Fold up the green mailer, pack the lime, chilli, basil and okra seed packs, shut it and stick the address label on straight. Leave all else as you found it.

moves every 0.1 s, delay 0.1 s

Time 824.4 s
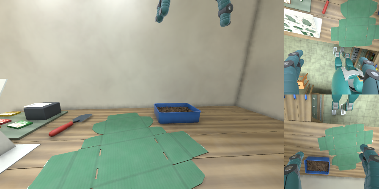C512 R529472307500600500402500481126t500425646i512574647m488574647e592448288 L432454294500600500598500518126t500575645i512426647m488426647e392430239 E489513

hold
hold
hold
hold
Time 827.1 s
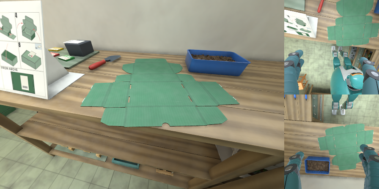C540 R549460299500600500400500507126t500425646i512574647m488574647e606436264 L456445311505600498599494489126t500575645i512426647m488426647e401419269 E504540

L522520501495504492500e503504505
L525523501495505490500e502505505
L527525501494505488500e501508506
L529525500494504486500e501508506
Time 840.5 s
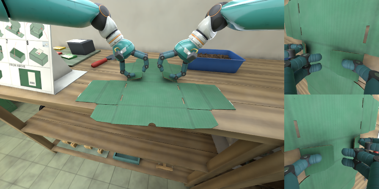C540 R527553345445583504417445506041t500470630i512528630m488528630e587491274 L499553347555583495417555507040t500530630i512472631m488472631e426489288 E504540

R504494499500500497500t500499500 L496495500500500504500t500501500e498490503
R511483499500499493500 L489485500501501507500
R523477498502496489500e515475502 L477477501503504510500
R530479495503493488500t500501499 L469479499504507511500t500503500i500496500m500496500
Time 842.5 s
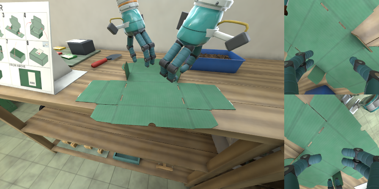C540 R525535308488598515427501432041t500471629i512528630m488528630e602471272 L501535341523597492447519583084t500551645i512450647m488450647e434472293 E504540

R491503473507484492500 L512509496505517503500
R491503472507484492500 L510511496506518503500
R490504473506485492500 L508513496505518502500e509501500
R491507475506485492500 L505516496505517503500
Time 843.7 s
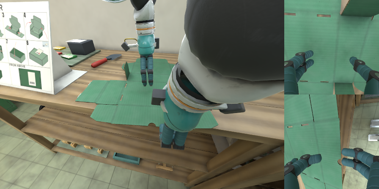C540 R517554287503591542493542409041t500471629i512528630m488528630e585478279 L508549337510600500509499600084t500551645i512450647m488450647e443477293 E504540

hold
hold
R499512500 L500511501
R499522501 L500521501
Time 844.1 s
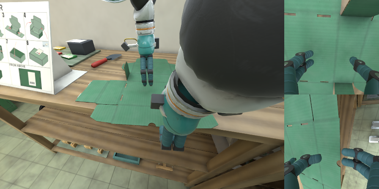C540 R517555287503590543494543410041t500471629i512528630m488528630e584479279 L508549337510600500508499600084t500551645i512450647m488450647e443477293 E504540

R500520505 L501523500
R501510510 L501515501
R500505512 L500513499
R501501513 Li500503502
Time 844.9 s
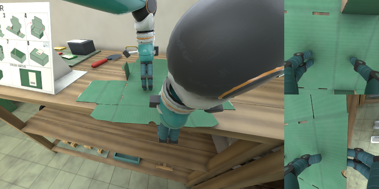C540 R517559293503591542494542410042t500471629i512529631m488529631e585481279 L508555338509600499508500600085t500552645i512448645m488450647e446480292 E504540

R501487504 Li500505503
Ri500497499m500497499 L500513499501499499500
R500498502
Ri500496499m500496499 Li500506502
R500496503 Li500506503
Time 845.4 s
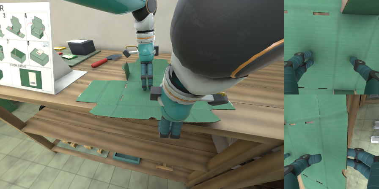C540 R517555293503590542494543410043t500471630i512530631m488530631e585477280 L508555338509600499508501600085t500552645i512448646m488450647e447480292 E504540

R501489506i500496498m500496498 Lt500498501
R501481511i500496498m500496498
R501479516m500495498 Lt500498500i500506502
R501481520i500496498 Lt500498500i500507502
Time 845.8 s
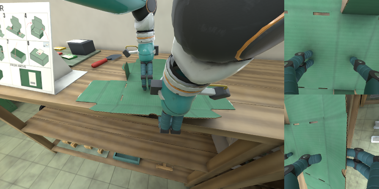C540 R517551295503590543495543410042t500471630i512529631m488529631e586475280 L508555338509600498508501600085t500552646i512449647m488450647e447480292 E504540

R501485523i500496498
R502489526i500496498
R502494528504500500500i500496499m500496498 Lt500497500i500507502
R502499529508500500500 Li500508502
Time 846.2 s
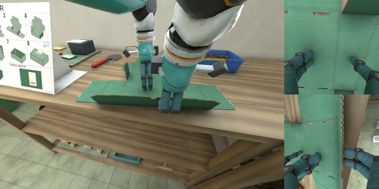C540 R518545304503590543495543410041t500471630i512528630m488528631e587469280 L508555338509600498508501600085t500552646i512449647m488450647e447480292 E504540

R502506528507500500500
R502511527
R501516523
R501518519i500498501m500499501 Lt500496500i500508502
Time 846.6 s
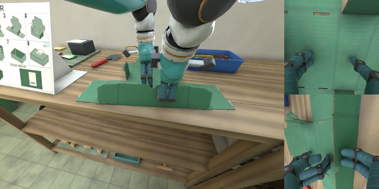C540 R518546313503587550495550413039t500471630i512527629m488527629e587470280 L508555338509600498508501600085t500552645i512449647m488450647e447481292 E504540

R501513512
Ri500500503m500501503
Rm500502504 Li500507502
Ri500501504m500503504
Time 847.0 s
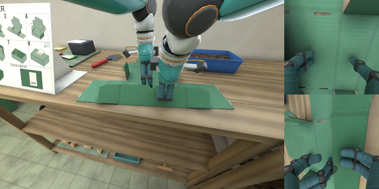C540 R518550318503587549495550413037t500471630i512525628m488524628e586472281 L508555338509600498508501600083t500551645i512451647m488450647e447481292 E504540

Ri500502505m500504505 Lt500497501
hold
Ri500502505m500505505 Li500506502
Ri500503505m500505505
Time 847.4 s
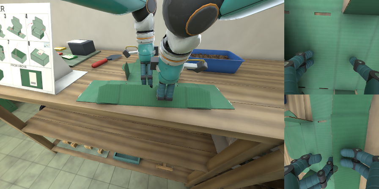C540 R519550318503587549495549413038t500471630i512526629m488525629e586472281 L508555338509600498508501600083t500551645i512451647m488450647e447481292 E504540

R501508507501501500500m500506505
Ri500503505m500506505
Ri500504505m500507505
Li500505501
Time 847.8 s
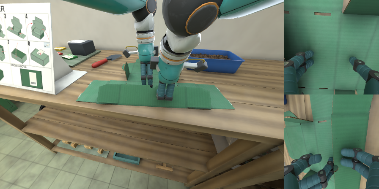C540 R519549318503587549495549413038t500471630i512527630m488526629e586472281 L508555338509600498508501600083t500551646i512451647m488450647e447481292 E504540

R501509506i500504505m500508505 Lt500498500
Ri500504505
Rm500508505 Li500505502
Ri500504505m500509505
Ri500505505
Lt500499500
Rm500509505
hold
Rm500510505
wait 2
Rm500510504
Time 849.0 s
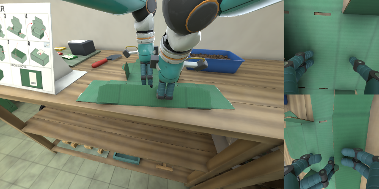C540 R519549319503587549495550413041t500471630i512528631m488528631e586472281 L508555338509600498508501600083t500551645i512450646m488450647e447481292 E504540

hold
Lt500500501i500504503
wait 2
Rm500507504 Li500504502
hold
Ri500504504
Rm500506504
Lt500500499i500503501
hold
Rm500505504 Lt500501499
hold
Li500503502
Rm500504504
hold
Lt500501501i500502502
hold
Rm500503504
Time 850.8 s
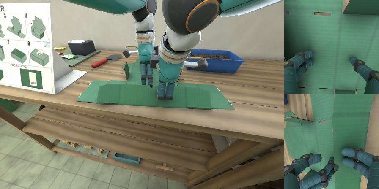C540 R519549319503587549495549413041t500471630i512528631m488529631e586472281 L508555338509600498508501600083t500551645i512451646m488450647e447481292 E504540

hold
Ri500505503m500503503
hold
Rm500503503
Rm500502503 Li500502502
Li500501502
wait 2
Lt500502500
Rm500501503
hold
R501509504
R500503498
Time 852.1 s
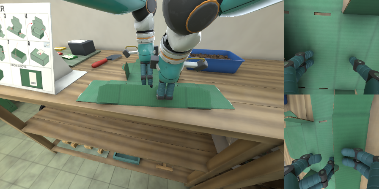C540 R519549319503587549495550413041t500471630i512528630m488529631e586472281 L508555338509600498508501600083t500551646i512450647m488450647e447481292 E504540

R500496492i500506504m500501503
R500491485m500501503
R500489481499500500500i500502501m500500501 Lt500503500
R499492477495500500500i500497498 Lt500504499
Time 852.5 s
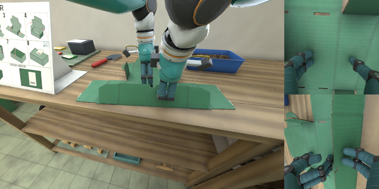C540 R518546314503587550494550414044t500471630i512533634m488530633e587470280 L508555338509600498508501600083t500550646i512449647m488450647e447480292 E504540

R500496475492500501500i500495497m500499499
R511496473493500500500m500498498
R524496472496501500500i500497498m500499497
R531497473496503501500m500499498
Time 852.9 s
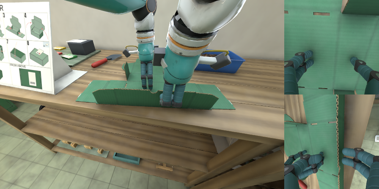C540 R520542303503590543494543410042t500471630i512529632m488529633e590467279 L508555338509600498508502600086t500553645i512449647m488450647e447480292 E504540

R534498476494505502500 Li500503501
R534498478490509503500 Lt500500501
R532500479487512503500e530489480
R525510479486513504500e523497484 Lt500499501i500504502
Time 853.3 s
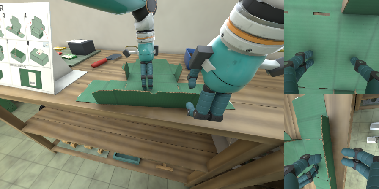C540 R534541292503594535486535407040t500471630i512528631m488528631e604465272 L508555338509600498508502600086t500553645i512449646m488450647e447480292 E504540

R518521480486513504500 Lt500499501
R511530481485513504500
R505529485487512504500 Lt500498501
R501519492492507502500
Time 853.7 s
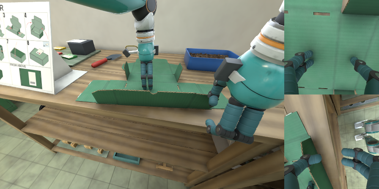C540 R542548282502599514466514407040t500471630i512528631m488528631e611466266 L508555338509600498508501600086t500553646i512449646m488450647e446480292 E504540

Lt500498500i500505502
R500501501499500500500
Lt500498500i500506502
hold
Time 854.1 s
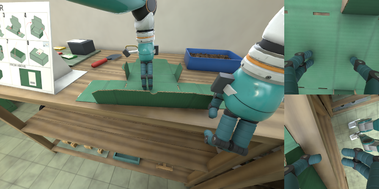C540 R542552280501600507460507409040t500471630i512528631m488528631e612469265 L508555338509600499508501600086t500552646i512448646m488450647e446480292 E504540

Lt500497500
Li500507502
hold
R501502502
Li500508502
Lt500496500
hold
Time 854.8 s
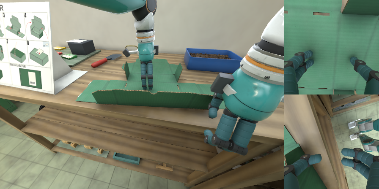C540 R542553280501600507460507409040t500471630i512528631m488528631e612469265 L508555338509600498508501600085t500552645i512449646m488450647e447480292 E504540

hold
R498487508505495499500 Li500509502
R495474515511489497500 Lt500496501
R490471520514487496500
R484478520513487496500
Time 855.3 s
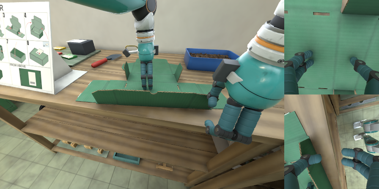C540 R541545284502598518470518406040t500471630i512528631m488528631e611466266 L508555338509600498508501600085t500552645i512449646m488450647e447480292 E504540

R477489521513487496500 Lt500495501i500510502
R470499520513488495500 Lt500495500
R466505520511490496500
R466506521508493498500
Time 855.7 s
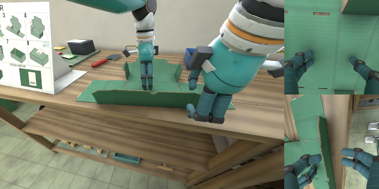C540 R530541293504593537489537408040t500471630i512528631m488528631e601465273 L508555338509600498508501600085t500552646i512449646m488450647e446480292 E504540

R468507523504496499500
R473508525502499500500 Li500511502
R484505524505500500500
R495501521509500500500
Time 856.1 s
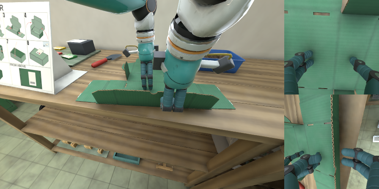C540 R518544303503590543494543410040t500471630i512528631m488528631e588468280 L508555338509600498508501600084t500551645i512449646m488450647e447480292 E504540

R501502520
R503505522 Li500512502
R503509524
R502513523
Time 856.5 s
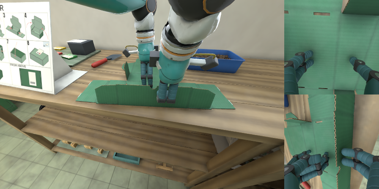C540 R517544311504587549494550413041t500471630i512528630m488528631e586469281 L508555338509600498508501600084t500551645i512449646m488450647e447480292 E504540

R502517520
R501518516
R501512510501500500500
Ri500501503
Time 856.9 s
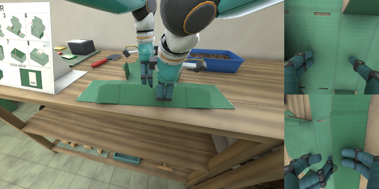C540 R518550318503587549495549413039t500471630i512527628m488527628e585472281 L508555338509600498508501600082t500550645i512451647m488450647e447481292 E504540

Ri500502504
Rm500502504
Ri500503505 Lt500497501
Rm500503505
Ri500503506 Lt500498501i500508502
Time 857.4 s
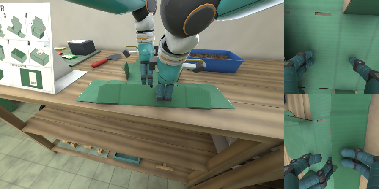C540 R518550318503587549495549413039t500471630i512527628m488527628e585472281 L508555338509600498508501600082t500550645i512451647m488450647e447481293 E504540

Ri500504506m500503506 Li500508501
Rm500504506
Lt500499500
Ri500504505
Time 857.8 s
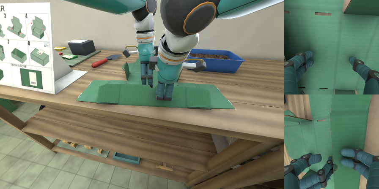C540 R518549318503587549495549413039t500471630i512527630m488527630e585472281 L508555338509600499508501600082t500550646i512451646m488450647e446481293 E504540

Ri500505505 Li500507502
Rm500505505
Ri500505505 Lt500499500
Lt500501500
Ri500505505m500505505 Li500507502
Li500506502
Ri500506505
Rm500506505 Lt500501500
Li500505502
hold
Lt500502500
hold
Rm500506504 Li500504502
hold
Lt500503500
Li500503503
hold
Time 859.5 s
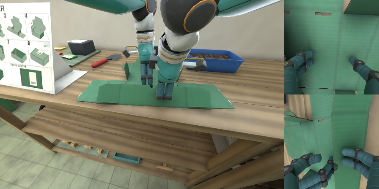C540 R518549318503587549495549413041t500471630i512528631m488528631e585472281 L508555338509600498508501600082t500550645i512451646m488450647e446481293 E504540

hold
Li500503502
Rm500505504 Li500502502
hold
Lt500501500
hold
Li500501501
hold
Lt500501500
Ri500505504 Lt500501500
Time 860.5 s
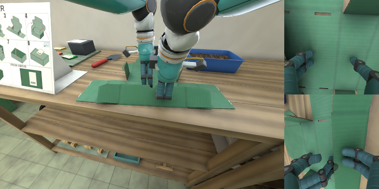C540 R518549318503587549495549413041t500471630i512529631m488529631e585472281 L508555338509600498508501600084t500552645i512451647m488450647e447481293 E504540

Lt500501500i500501501
Lt500500501i500500502
Rm500504504 Lt500500501
Lt500500501
Ri500504504 Lt500500499
hold
R501509505
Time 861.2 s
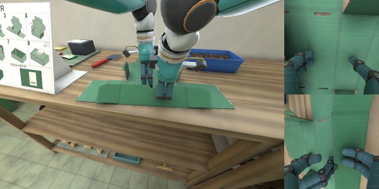C540 R518549319503587549495549413041t500471630i512529631m488529631e585472281 L508555338509600498508501600083t500551646i512450647m488450647e446480293 E504540

R500503499
R500496492m500504503
R500491485
R499487481500500500500i500502501 Lt500501501
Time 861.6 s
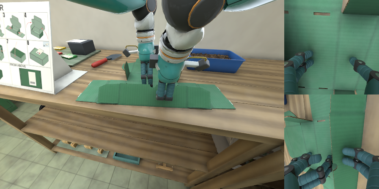C540 R518547315503587549494549413043t500471630i512531634m488531633e586471280 L508555338509600498508502600083t500550645i512449647m488450647e447480292 E504540

R499490479496500500500m500498498
R500494477492500500500i500498499m500496497e503490499 Lt500502501i500502501
R511496474493500500500i500496497
R523496472i500496497
